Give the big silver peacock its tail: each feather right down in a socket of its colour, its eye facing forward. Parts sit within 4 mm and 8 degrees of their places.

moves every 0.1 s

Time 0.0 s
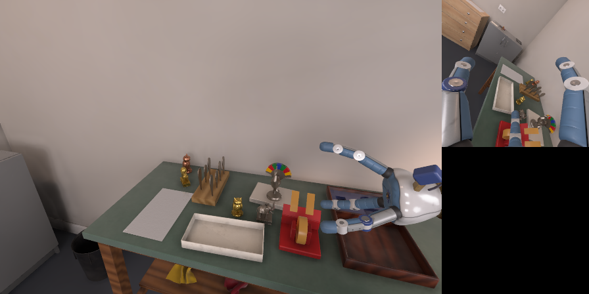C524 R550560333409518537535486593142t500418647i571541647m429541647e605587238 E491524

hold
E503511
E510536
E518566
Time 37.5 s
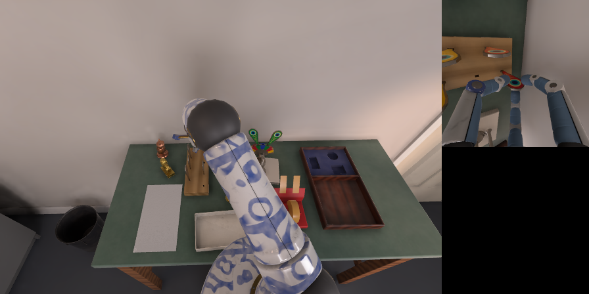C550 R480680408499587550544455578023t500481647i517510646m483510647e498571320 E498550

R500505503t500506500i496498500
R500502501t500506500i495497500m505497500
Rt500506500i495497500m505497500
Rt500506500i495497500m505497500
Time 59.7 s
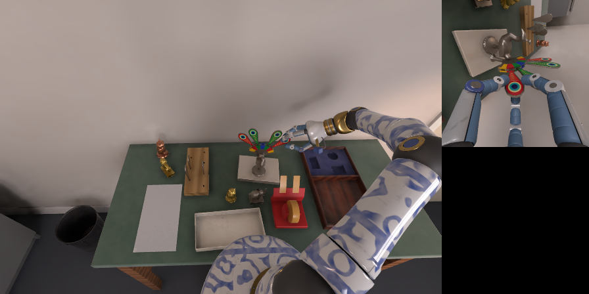C550 R565660392422561515458432559025t500480646i518510647m482511647e598584312 E498550

Rm501499500
hold
hold
R507492499
R515483498
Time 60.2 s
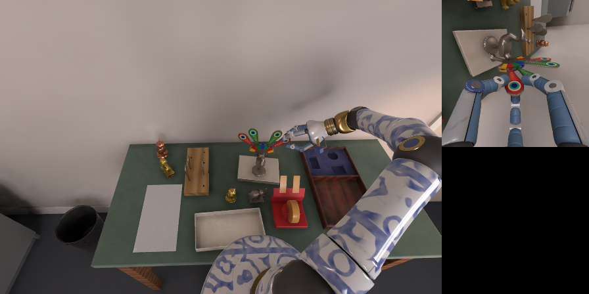C550 R567659392422561515458432559024t500480647i517510647m483510646e598584311 E498550

R522475495
R525472489499502499500
R519473475497505497500
R507477462496508495500
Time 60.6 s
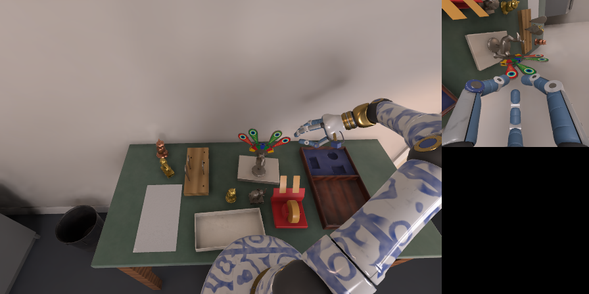C550 R576648386425563517458434562024t500480646i517510647m483510646e599576304 E498550

R491482456495512493500
R477488456494514492500
R463493464492515493500
R453497475492516493500
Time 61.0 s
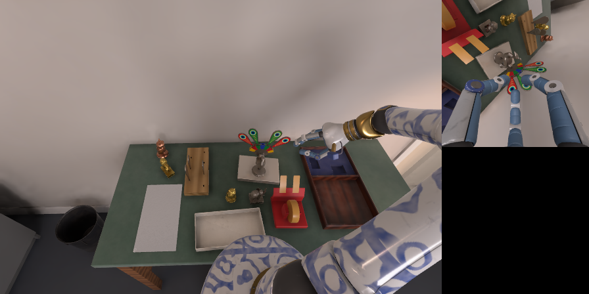C550 R567642369436573526466444575024t500480646i517510647m483510646e588552287 E498550

R448500486492516494500
R446501492493515495500
R446502495494515495500
R446502496495515495500
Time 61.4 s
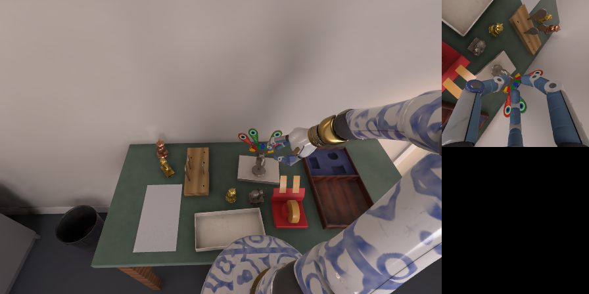C550 R548643365449580532479453586024t500480646i517510647m483510646e568540283 E498550

R446502496495515496500
R446502496496515496500
R446502496497516496500
R447502496497516496500
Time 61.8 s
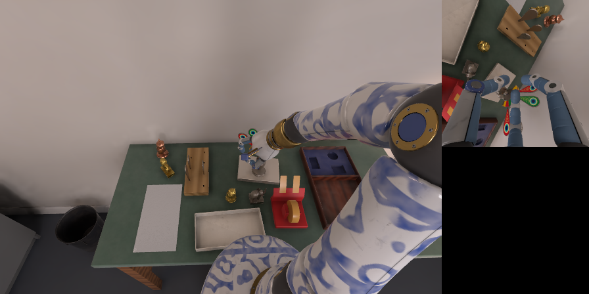C550 R522644363465586537500460592024t500480646i517510647m483510646e551534281 E498550

R451502497497515497500
R456502498498513497500
R458501498499512497500e475500503
R459501497499512498500e476501504
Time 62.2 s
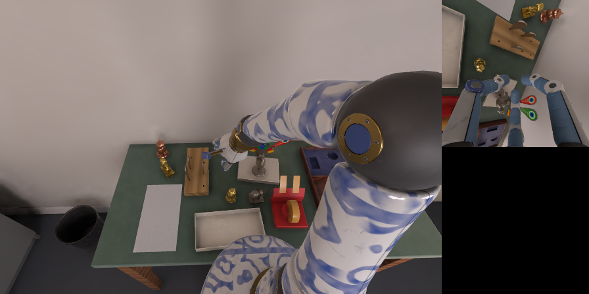C550 R505645362476588540515462591024t500480646i517510647m483510646e538534281 E498550

R460502497500512498500e473502504
R458502497500513497500
R452502496501515497500
R450506497501516497500
